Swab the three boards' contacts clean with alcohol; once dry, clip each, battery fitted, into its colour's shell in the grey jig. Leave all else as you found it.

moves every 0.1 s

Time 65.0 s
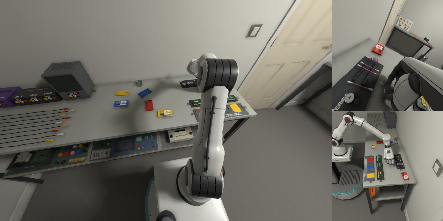C552 R579659434501599515599497513000t524557654i527577656m509562595r486559585l469558576e538552322

R501490497501499500500m500498505r500500503l501498504
R501495495502498500500m500498505r500500503l501498505
R501500493503498500500m500499505r500500503l501499505
R501502494503498500500r500500503l500500503
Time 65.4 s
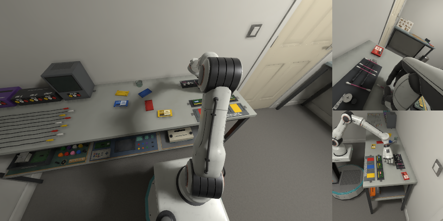C552 R579657433501598518599496515000t524553654i526581656m509560601r486559589l470556582e539549319

Rm499501503r500500503l500500503
Rm499501502r500500503
Rm500501502
Rm500501502r500499502
R500500499
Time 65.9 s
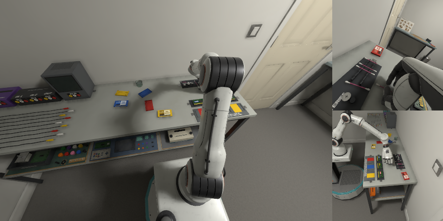C552 R580657432501598519599496516000t524553654i526581656m509561604r486558592l469556585e539549318

R500504499
R500509498
R500509498
R500505499
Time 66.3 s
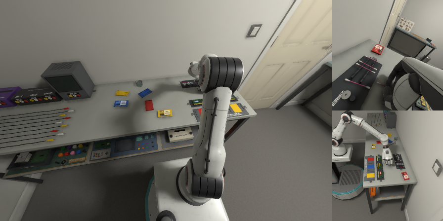C552 R580660432500598519599496516000t524553654i526581656m509561605r486557593l469556585e539549319

R500502499
R500501499
Rt500499500
Rt500499501
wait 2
Rt500504501i500496501
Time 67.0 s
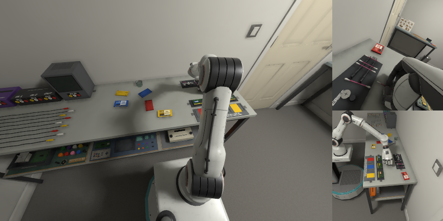C552 R580661432501598519599496516000t524553654i526581656m509561605r486557593l469556585e539550320

Ri501496500
Rt500504500i501495500m499501501
Rt500504500i501495500
Rt500500499i500498499m499500500
Rt501504498i501495497m500500497r500500498l501500498
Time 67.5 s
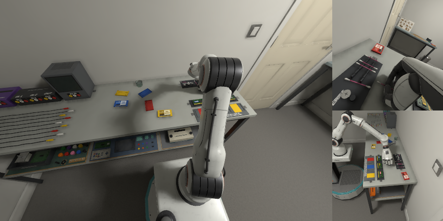C552 R580661432501598519599496516000t524557655i527576657m508562605r486557593l469556585e539550320

Rt501509496i501491495m501500495r500500496l501501496
Rt502511495i502490494r500500496
Ri501491495m500500495r500500496l501501496
R500498500t501507497i501494497m500500496r499500496l501501497
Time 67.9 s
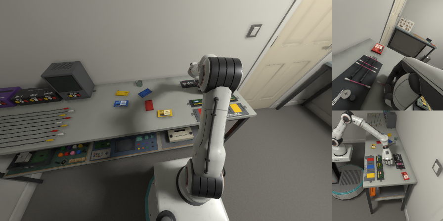C552 R580661432501598519599496516000t525558654i527574656m509562601r486558589l470557581e539550320

R500495500t500504498i500496498m500500496r499500496l501501497
R499491500t501504498m500500496r500501496l500501497
R498486499500499500500m500500496r500501496l500500497
R493484500501498501500m500500496r500501496l500501497
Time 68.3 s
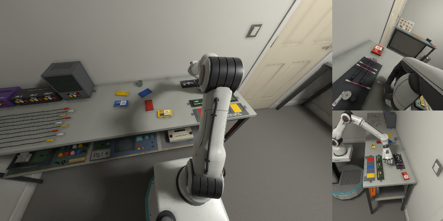C552 R579658432501598519599496516000t524558654i527574656m509562594r486558584l470558576e539549319

R486484502502497502500m500500496r500501496l500501497
R478486504502495502500
R472490506503493503500m500501497r499502498l500501498
R467493508504492504500
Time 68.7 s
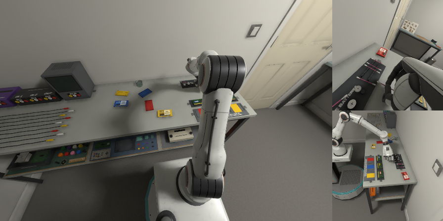C552 R572653434497598521598498522000t524558654i527574656m509562590r486559580l469559573e537546315

R461495510505491505500m500502499r499502499
R457496513505490505500
R453496515505489506500t501505497
R449496516506488506500t501506497i501494497
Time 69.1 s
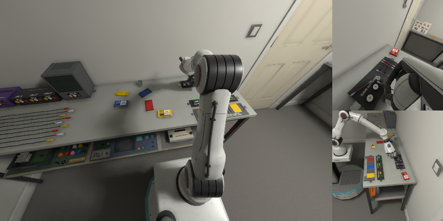C552 R551651440486595527593503537000t524558654i527574656m509564589r485561579l469560572e533545313

R445495518507487507500t501508496i501493496
R442496517506487507500i501492496
R441496516506487507500t502510495i502491495
R439495514507487507500
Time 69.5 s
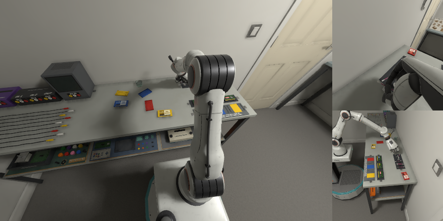C552 R526649448472591531584507554000t524558654i527574656m509564589r485561579l469560572e529545314

R438495511508486508500t502510494
R438496506507486508500
R440497502507487508500
R439496500507486508500
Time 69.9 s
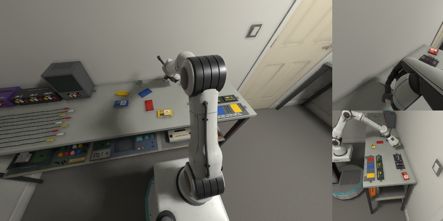C552 R501648452458585533572509569000t525559654i527574656m509564589r485561579l469560572e524546314

R437496497507485508500
R438496494508485508500
R440497493508485508500
R445497494507486507500
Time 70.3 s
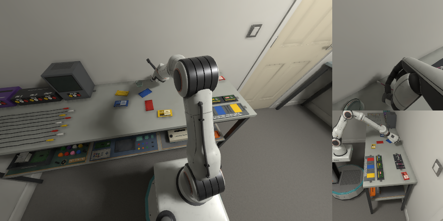C552 R470646450441575530552507585000t525559654i527574656m509564589r485561579l469560572e519547314

R452497495506488507500
R459498496505490506500
R460498497505490506500
R458497500505489506500
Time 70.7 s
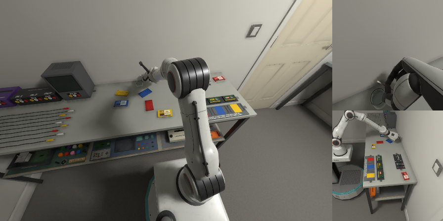C552 R450644448431568526538503592000t525559654i527574656m509564589r485561579l469560572e515550317

R460498501504489506500
R470498502503492504500
R483498501503496503500
R494498501
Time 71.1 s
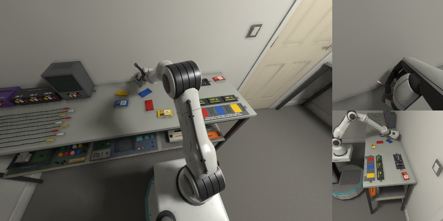C552 R436644449425563520527501596000t525559654i527574656m509564589r485561579l469560572e512554320

Rt501509495i501492495
Rt501506496i501495497
Rt500504497i500497498
R501499499
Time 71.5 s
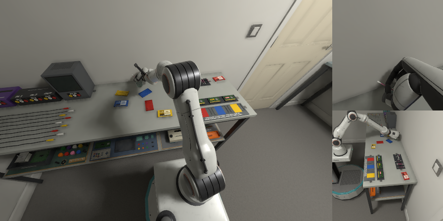C552 R436644449424562521527500596000t524558654i527574656m509564589r485561579l469560572e512554321

hold
R502505499t501504498
R503512498
R503517498
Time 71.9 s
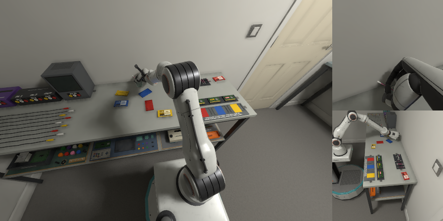C552 R436646449424562521527500596000t524558654i527574656m509564589r485561579l469560572e511555322

R501516499
R501510499
R501504499
hold
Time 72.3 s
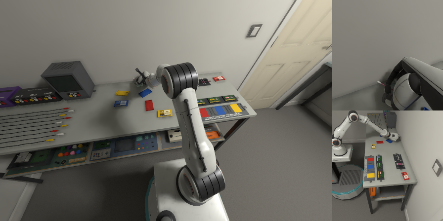C552 R437652449424562521527500596000t524558654i527574656m509564589r485561579l469560572e511557323

R501499499
R500491499500499500500
R500483499
R501478500500500500500
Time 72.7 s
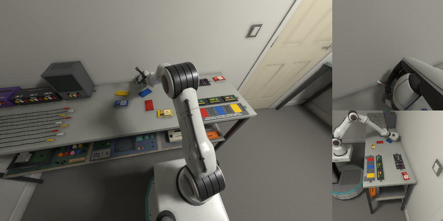C552 R436650448424562520526500597000t524558654i527574656m509564589r485561579l469560572e511556322

R502477499
R512482496500499499500
R526490491500498499500t501505498
R542496486500497499500t501506497i501495498
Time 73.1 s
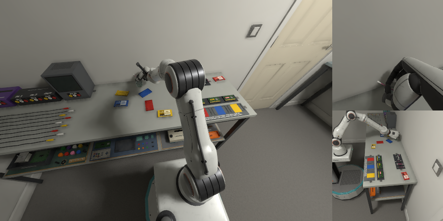C552 R442642447425563519525500597000t524558654i527574656m509564589r485561579l469560572e515551318

R554499482500495498500t501507496i501494497
R561501480499494498500t501508495i501493496
R561502479499494498500t501509495i501492496
R562502479499495497500t502510494i502491495
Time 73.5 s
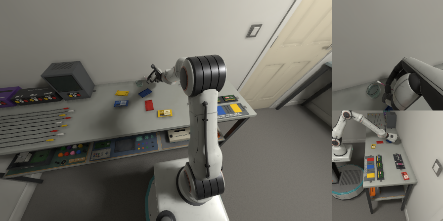C552 R465642439425565514518500598000t524558654i527574656m509564589r485561579l469560572e525545313

R562501479499495497500
R562501480499494497500
R560501480500494497500
R560501480500494498500
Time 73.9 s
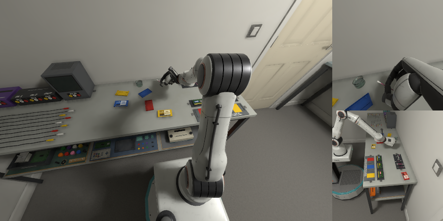C552 R492642430427568509512499599000t525558654i527574656m509564589r485561579l469560572e535542308

R560501480499494498500
R562501480499494497500
R560501480499494497500
R560501479499495497500
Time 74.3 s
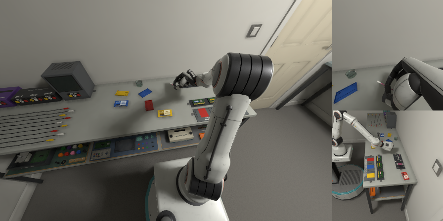C552 R517643422429571503504499600000t525558654i527574656m509564589r485561579l469560572e544541305

R561501479499495497500
R560500480500494497500
R561500481500494497500
R562501480499494497500
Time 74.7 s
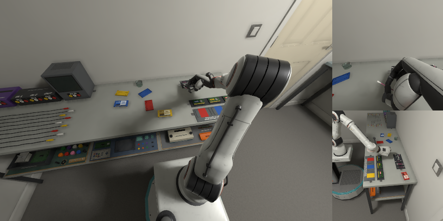C552 R543644413432574498497499600000t525558654i527574656m509564589r485561579l469560572e553542304

R561501480499494498500
R561501480500494498500
R561501479500495497500
R561501479499495497500
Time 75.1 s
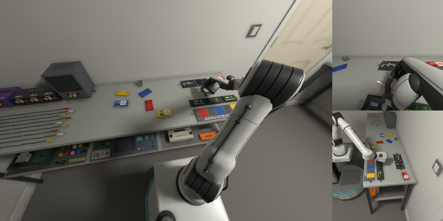C552 R569645404435576493490500599000t525558654i527574656m509564589r485561579l469560572e564546305

R560501480499494497500
R553505483500495497500
R545509485500496498500
R529514490500497499500
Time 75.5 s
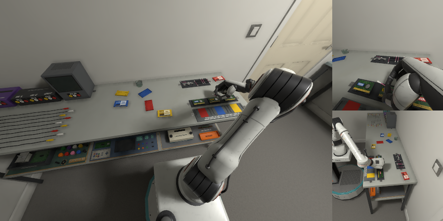C552 R590646397438578489484501599000t525558654i527574656m509564589r485561579l469560572e576553307

R512515496500498499500
R502510499t501510495i501492496
R499503499t501509495i501493496
Rt501507496i501494497
